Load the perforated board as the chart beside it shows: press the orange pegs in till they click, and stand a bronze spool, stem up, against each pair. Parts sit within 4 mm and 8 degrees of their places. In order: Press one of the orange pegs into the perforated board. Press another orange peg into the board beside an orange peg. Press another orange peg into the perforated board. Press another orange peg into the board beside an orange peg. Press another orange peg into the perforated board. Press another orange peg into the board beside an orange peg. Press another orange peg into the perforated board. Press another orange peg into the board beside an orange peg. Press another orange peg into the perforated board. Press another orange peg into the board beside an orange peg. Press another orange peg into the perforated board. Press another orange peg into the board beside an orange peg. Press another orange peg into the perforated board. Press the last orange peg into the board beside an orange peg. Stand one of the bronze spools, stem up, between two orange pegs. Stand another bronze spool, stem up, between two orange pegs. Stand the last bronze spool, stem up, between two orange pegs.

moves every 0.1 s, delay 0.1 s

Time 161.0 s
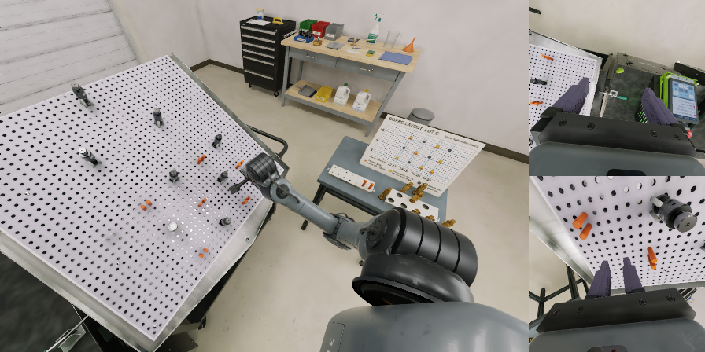C552 R493644359483587547426457552024e570648302 L420571202501600501450501414094e456501134 E440552

R558520528499502487500
R560522524498502487500
R561525518496502487500
R560528513495501487500
R559532508493501488500
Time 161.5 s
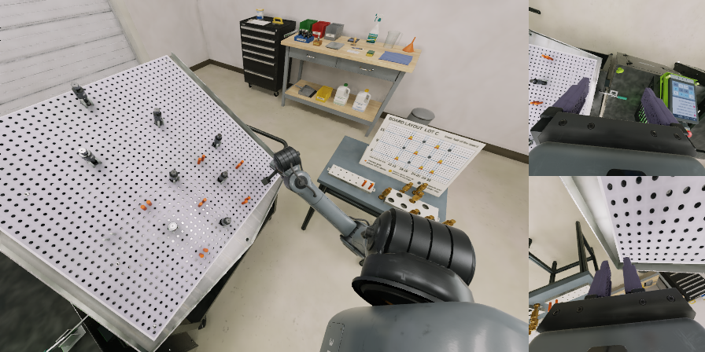C552 R525655372505590543420478556024e583648294 L420571202501600501450501414094e456501134 E440552

R557534504492501490500
R551534502492500492500
R544532502493500494500
R534526505495500496500
R526519507496500498500
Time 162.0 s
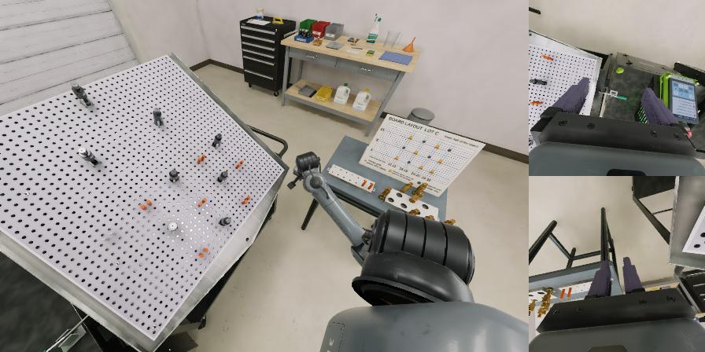C552 R553673374519593530419498558024e585650283 L420571202501600501450501414094e456501134 E440552

R517512508
R510506507
hold
R501501501
hold
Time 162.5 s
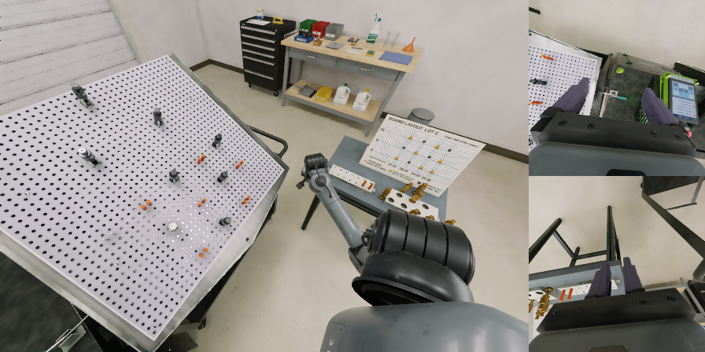C552 R560678377520594528418500558024e583650283 L420571202501600501450501414094e456500134 E440552

hold
B499500500
B492501500
B479503499
B465506498
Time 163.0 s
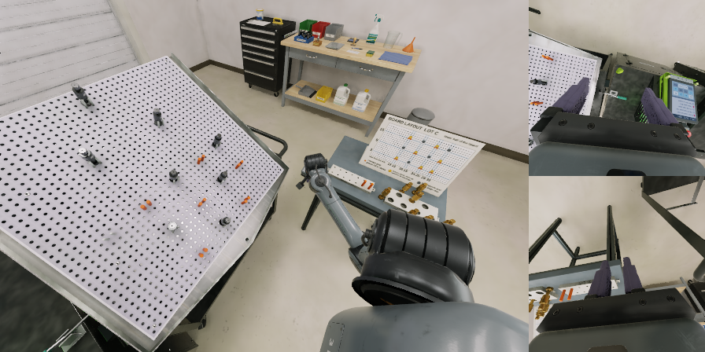C552 R562676377520594528419499559024e586649281 L421569202500600501449501414094e458499134 E440552

B454508498
B446509498
R501500499 B443509497
B445509497
B450508498
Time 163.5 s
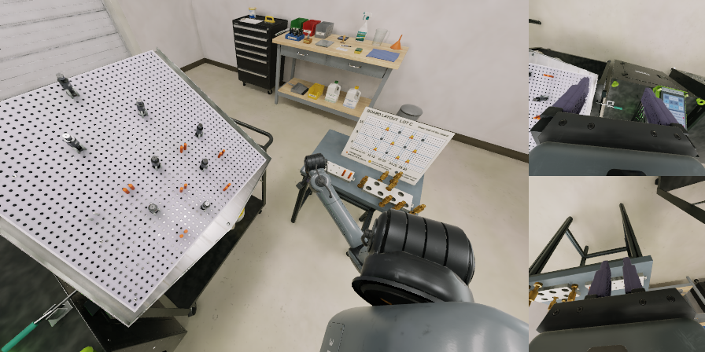C553 R566677374520594528419500558024e589650279 L425570199501600501449501414094e461500131 E440552

B460506498
B473504499
B487502500
hold
hold
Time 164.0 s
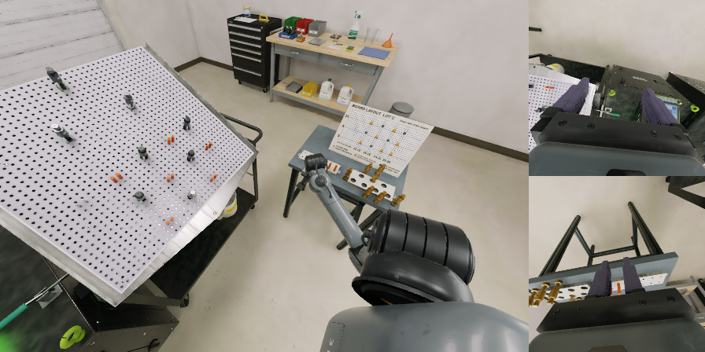C552 R558678379520594528419500558024e580650284 L416571205501600501449501414094e452501136 E440552

hold
hold
hold
hold
R503498505
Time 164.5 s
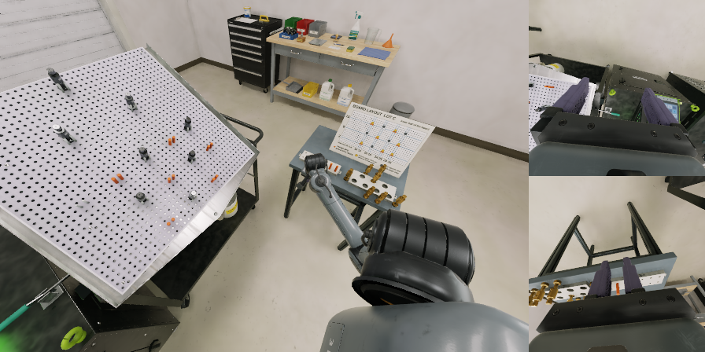C552 R558678379520594528419500558024e581650284 L417571205501600501449501414094e452501136 E440552

R508496511499501499500
R514494520498502499500
R519491528497503499500
R525489535495503499500
R530487540494503500500
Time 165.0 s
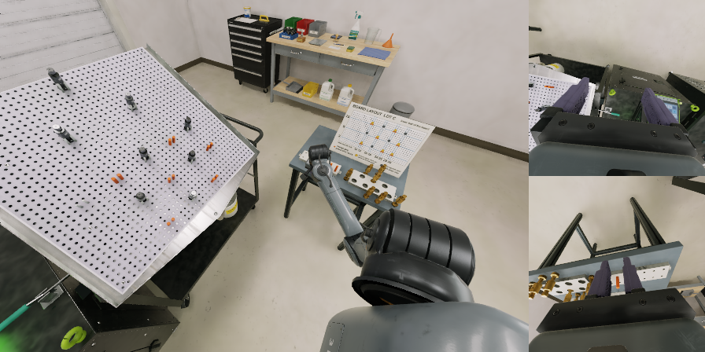C552 R567674391522595522421504561024e577648296 L417571204501600501449501414094e452501136 E440552

R534487542494503501500
R536489539493501503500
R536495535492500505500
R534501530493499506500
R529508523494497506500
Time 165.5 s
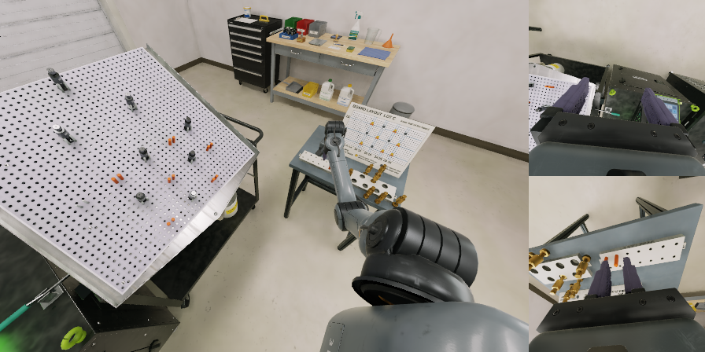C552 R586670412515599508422507562024e572637320 L417571205501600501449501414094e452501136 E440552

R523513515495496507500
R516516509496497507500
R510517506497497507500
R506516503498498505500
R503513501499499504500
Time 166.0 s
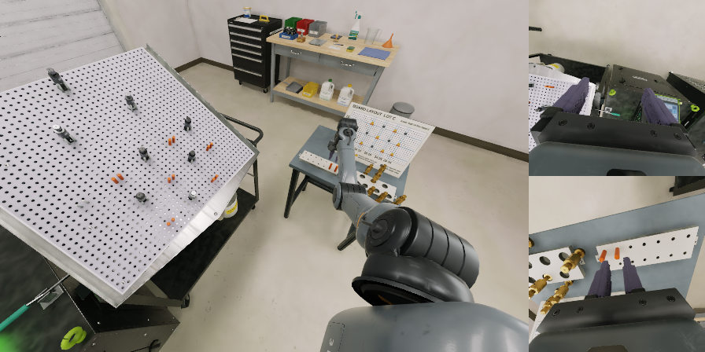C552 R594679417502600500418501557024e571630329 L417571205501600501449501414094e452501136 E440552

R501510500
R500508500
R499505500500499500500
hold
hold
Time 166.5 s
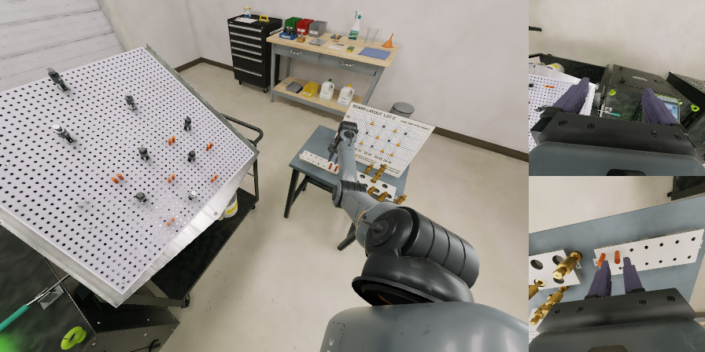C552 R594682417500600500417500556024e570629330 L417571205501600501449501414094e452501136 E440552

hold
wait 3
R500509500
R500517500
R500520500
R500518501500501500476
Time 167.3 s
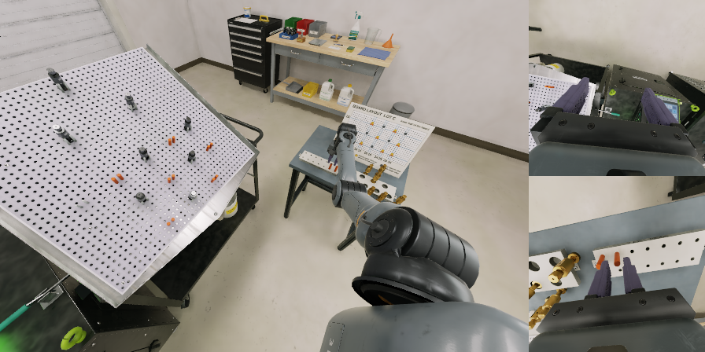C552 R594687417500600500417500556024e570629330 L417571204501600501449501414094e452501136 E440552

R500512501
R500506500
R501503500
hold
hold
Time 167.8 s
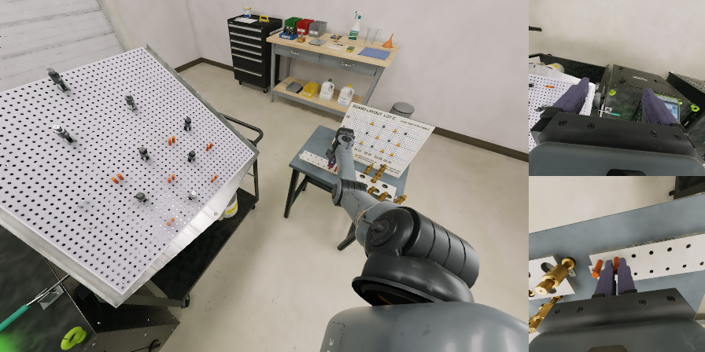C552 R594691417500600500418500557010e570628330 L417571205501600501449501414094e452501136 E440552

R500495499
R499486499
R495479501501499501500
R487476504502499502500
R471476506503499504500
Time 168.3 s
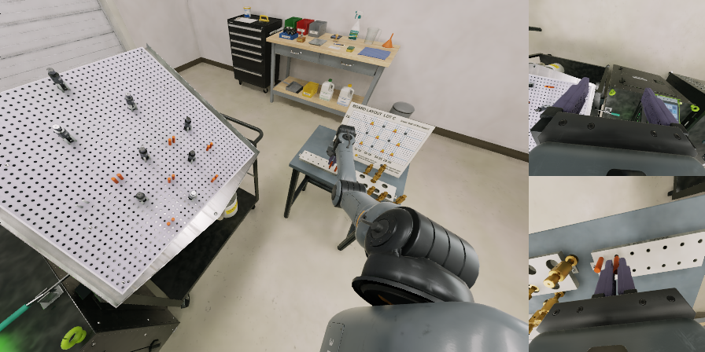C552 R592685417499600501417498556010e569630329 L417571205501600501449501414094e452501136 E440552

R456477508505499506500
R444479506506499507500
R438480503505500508500
R436482498504500508500
R436483495504500507500
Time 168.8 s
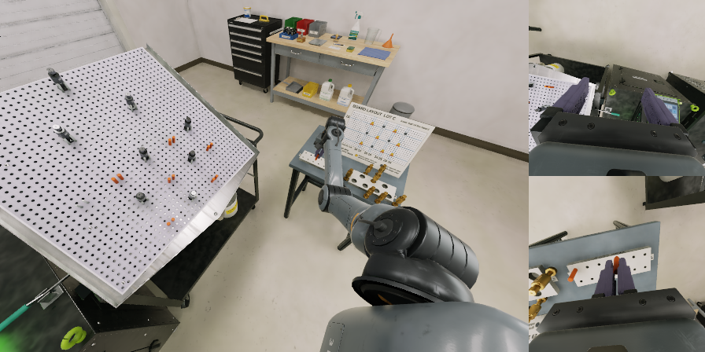C552 R565673420487599511418483555010e553634326 L417571205501600500449501414094e452501136 E440552

R437483491504500507500
R438483488504500507500
R438482484503500506500
R439483482502500505500
R440483480502499505500
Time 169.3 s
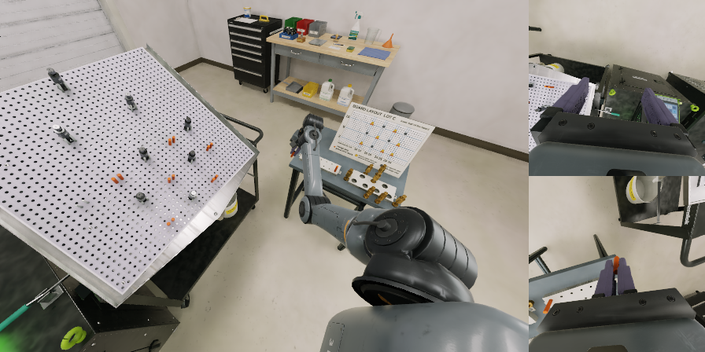C552 R530663414476595518421470553010e538639318 L417571205501600500449501414094e453501136 E440552

R440482478502499506500
R441482477502500506500
R442482476503500505500
R442483476503499505500
R442484476503499506500
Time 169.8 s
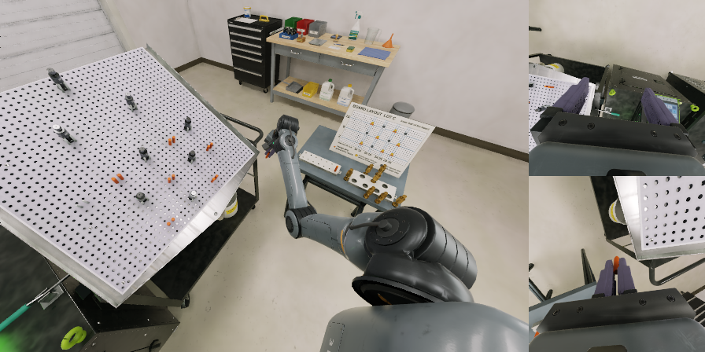C552 R497653401467592523424460551010e527641308 L417571205501600500449501414094e453501136 E440552

R443485477503499506500
R446488480503499505500
R453495486503499505500
R461502492502500504500
R472511498501500502500
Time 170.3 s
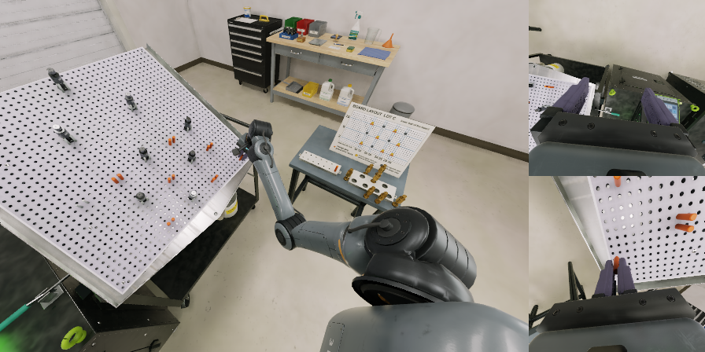C552 R468647391458587527427450547010e518641302 L417571205501600501449501414094e453501136 E440552

R481516503501500501500
R489515505
R494511504
R498506502
hold
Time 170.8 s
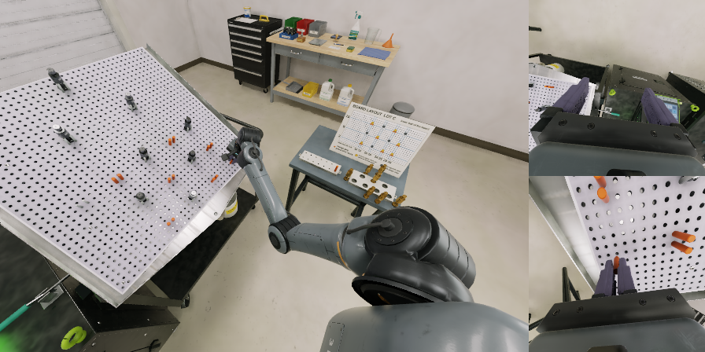C552 R460654393457586527428449547010e515639300 L417571205501600501449501414094e453501136 E440552

hold
hold
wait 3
R497504501
R494508502
R493509503
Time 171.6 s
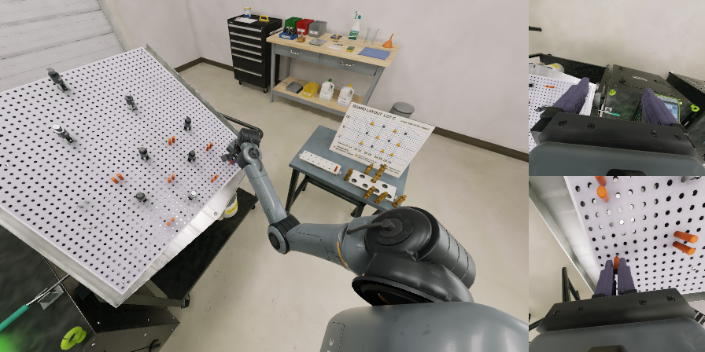C552 R459655393457586528428449547010e515639300 L417571205501600501449501414094e452501136 E440552

R495509503
R495509503
R495510503
R497506502
R500501500
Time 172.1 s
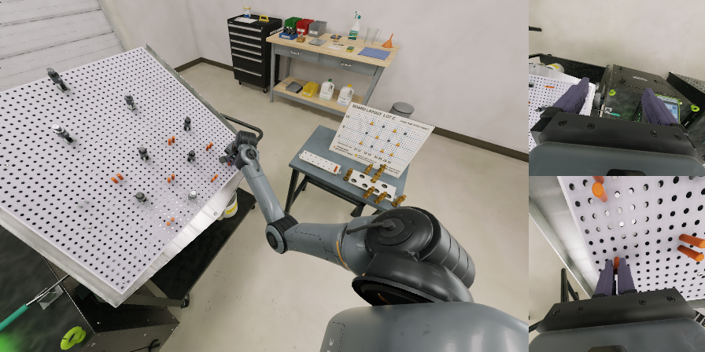C552 R457659394457586527428449547010e513638300 L417571205501600501449501414094e452501136 E440552

R500500500
hold
R500500500
hold
R500500500500500500514
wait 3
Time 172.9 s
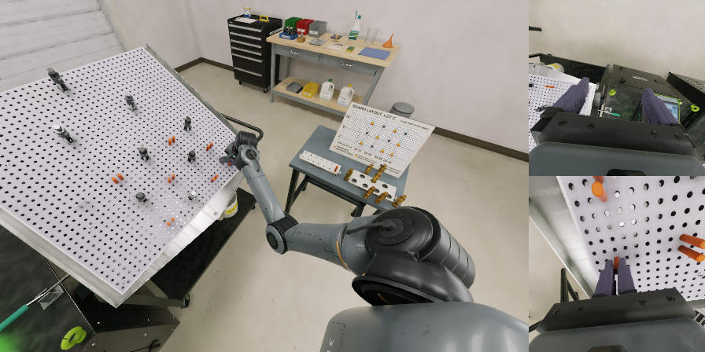C552 R457659394457586528428449547016e514639300 L417571205501600501449501414094e453501136 E440552

hold
hold
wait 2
R503494498
R506487496
R510484495
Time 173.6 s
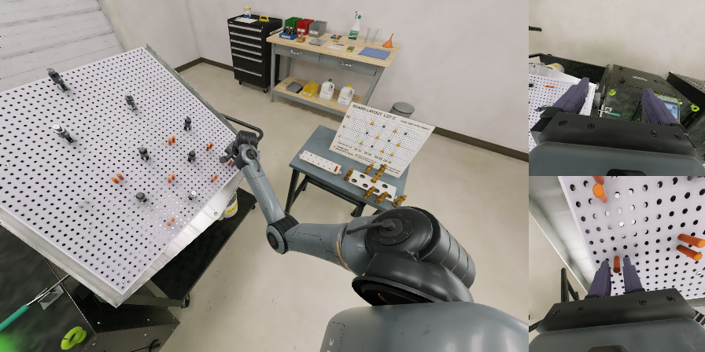C552 R459656393457586528428449547024e515639300 L417571205501600501449501414094e452501136 E440552

R513483496
R522485501498501500500
R533489507497503499500
R545494514495504498500
R554498518494505497500
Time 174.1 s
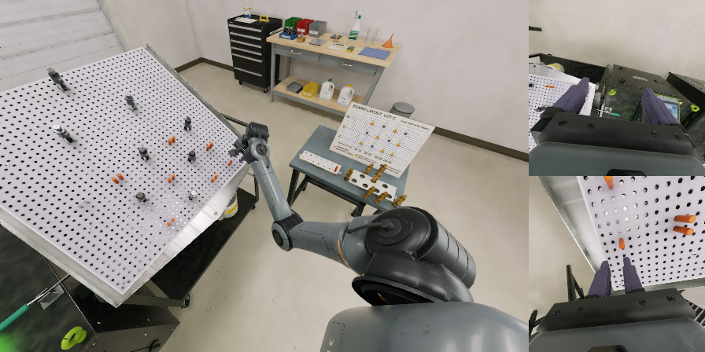C552 R474649395459588526429452552024e520640304 L417571205501600501449501414094e453501136 E440552

R558503522494505495500
R559508523494504493500
R559511523494503492500
R560513522494503491500
R560515520494502491500
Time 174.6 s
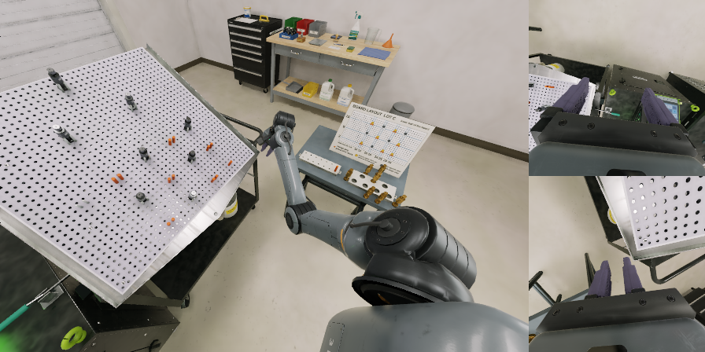C552 R507654407472594518428467562024e533638316 L417571205501600501449501414094e452501136 E440552

R560516518495502491500
R560517515495501491500
R561518513495500492500
R561517511496500492500
R562517509496500492500
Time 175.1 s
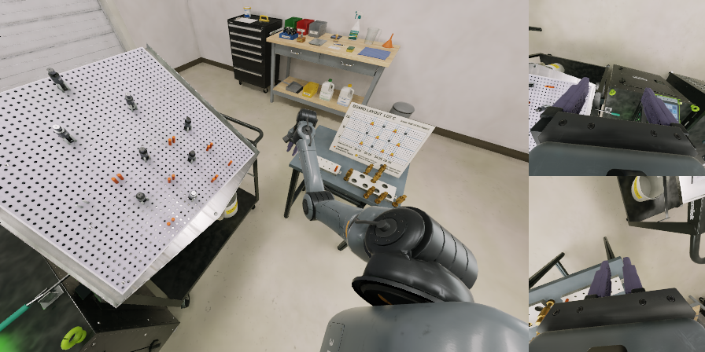C552 R540663415488599508425485565024e548635325 L417571205501600501449501414094e452501136 E440552

R562517506496499494500
R562517504497498495500
R562517501497497495500
R561516498497497495500
R558515495498497496500
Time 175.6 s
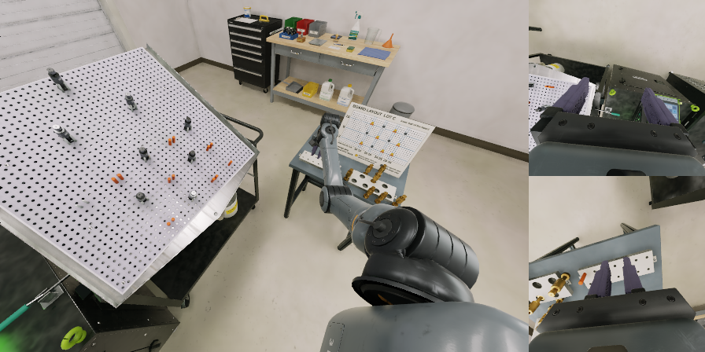C552 R575672417497600501422497563024e563632328 L417571205501600501449501414094e452501136 E440552

R554515494499496497500
R547514493500496498500
R539511493500497499500
R528509494500498500500
R519508496500498500500
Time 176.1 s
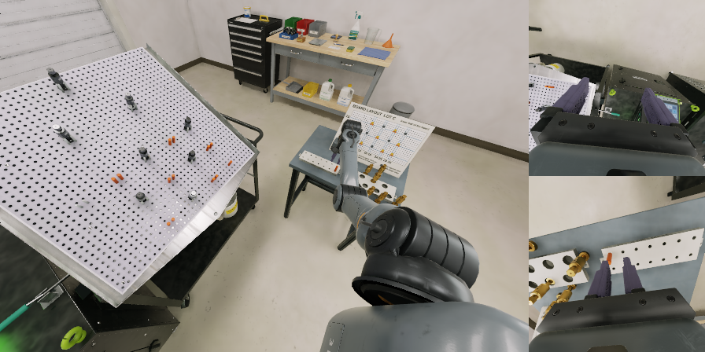C552 R598679413499600500418500558024e572631327 L417571205501600501449501414094e452501136 E440552

R510508497
R503508499
hold
R500502500
R500500500
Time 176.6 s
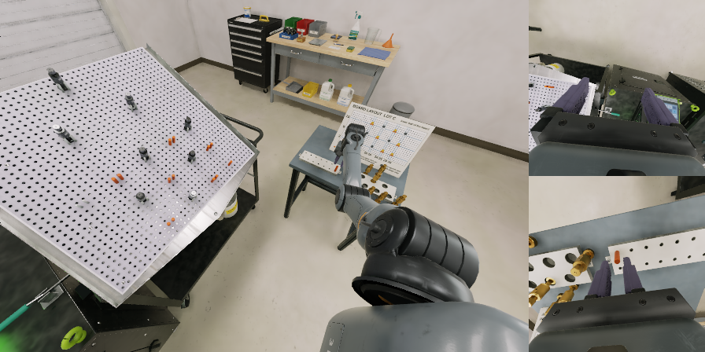C552 R601682412500600500418500557024e573631326 L417571205501600501449501414094e452501136 E440552

hold
hold
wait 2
R500508500
R499517500
R499520500
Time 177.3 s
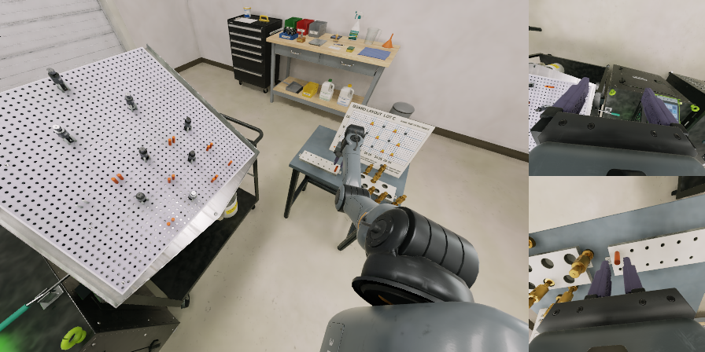C552 R601686412500600500418500557024e573632326 L417571205501600501449501414094e452501136 E440552

R500518500500500500476
R500512500
R500506500
hold
hold
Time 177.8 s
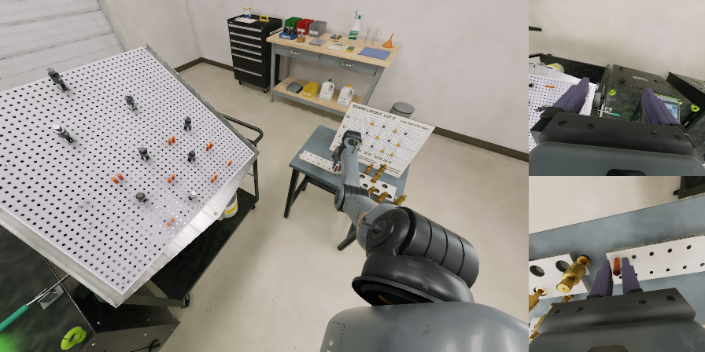C552 R601692412500600500418500557011e572631327 L417571205501600501449501414094e452501136 E440552

hold
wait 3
R500494500
R500488500
R496488501
R490491502501500501500
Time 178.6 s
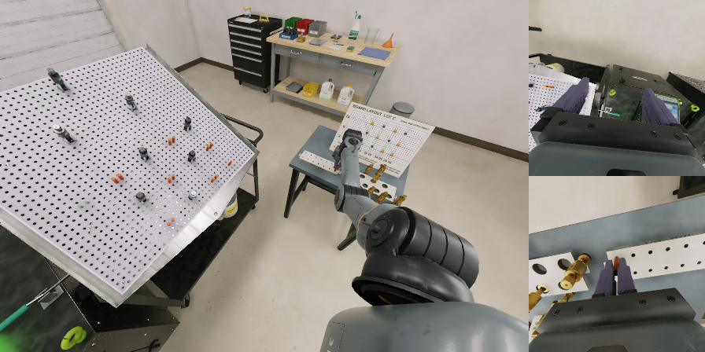C552 R601688412500600500418500557010e572632326 L417571205501600501449501414094e452501136 E440552

R478493504503500503500
R466493506503499505500
R453491507504499506500
R445488507505500507500
R440486503505500507500
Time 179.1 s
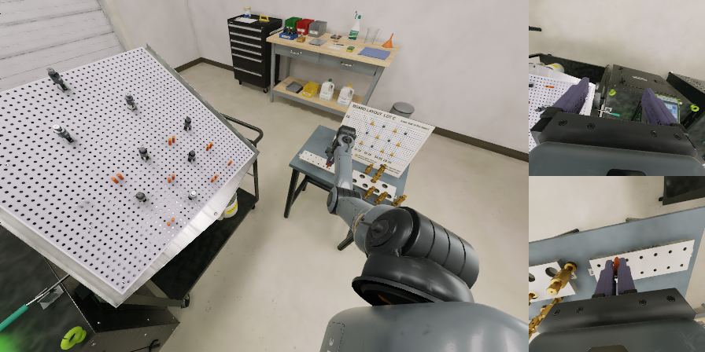C552 R580683416491599507418488556010e561635324 L417571205501600501449501414094e452501136 E440552

R439484501505499507500
R439483498504499507500
R440481495503499506500
R441480492503499506500
R442479489504499506500
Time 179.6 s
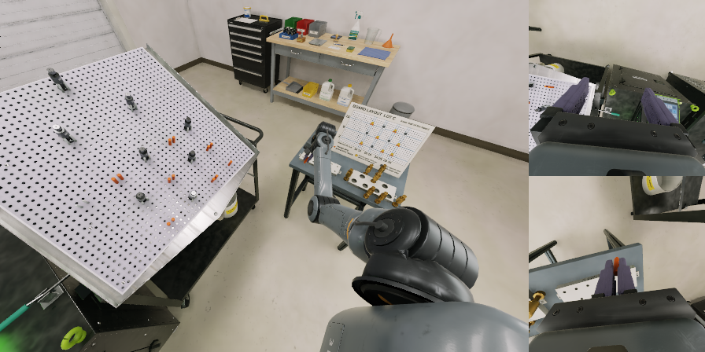C552 R549674414480597514419476553010e545640318 L417571205501600500449501414094e453501136 E440552

R442479486503499506500
R443479484502499506500
R444479481502499506500e473503482
R445479479502499506500
R445480476502499506500
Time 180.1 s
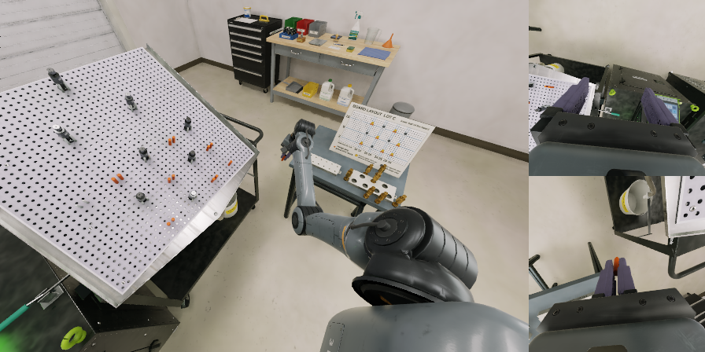C552 R518662406470593519421464550010e531642309 L417571205501600501449501414094e452500136 E440552

R446480475502499506500
R447481473501498506500
R447482472500498505500
R446484472501499505500
R447487474501500505500
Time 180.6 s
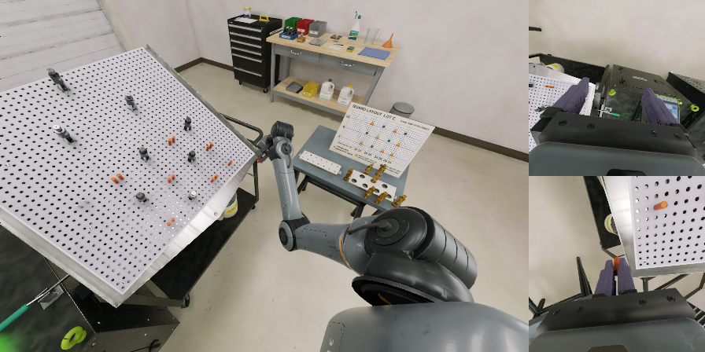C552 R488651391460589521424455547010e522643299 L417571205501600501449501414094e452501136 E440552

R449491481501501504500
R453495490502501502500
R461500500503501501500
R470505507504502501500
R479510509
